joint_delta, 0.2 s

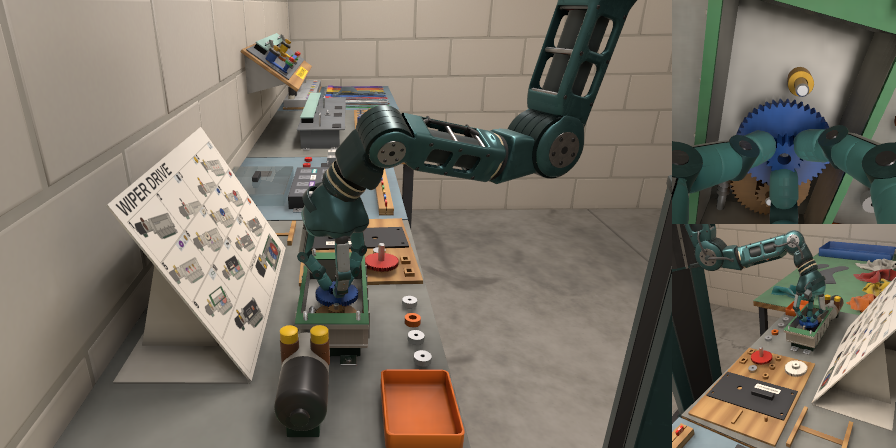R joints -43 7 98 -24 -73 -142, 398 236 935, 0 0 -100, -100 -10 0, 15, tips 0 -15 152, 14 8 152, -14 8 152. Torso joints 832. Base. Camera 124 873 1329, 36 -85 -39, -92 -39 -2

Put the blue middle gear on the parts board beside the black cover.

R516500562509446470485t500509496i487493493m514493493 B500500500
